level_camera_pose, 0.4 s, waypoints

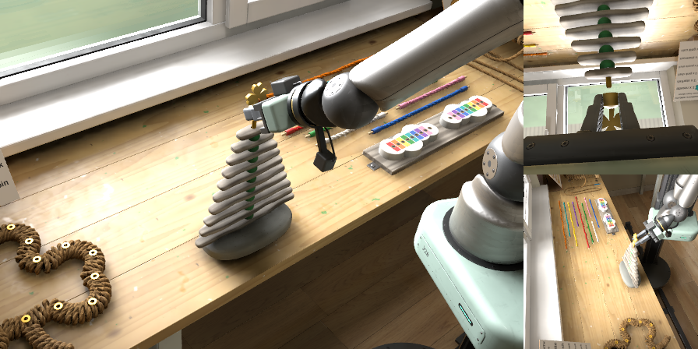R 31 558 815, -53 55 64, -77 0 -64, 20. Base. Camera 1617, 4 65 76, 100 -7 0
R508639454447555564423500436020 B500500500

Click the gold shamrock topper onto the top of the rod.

R508642454447555564423500436010
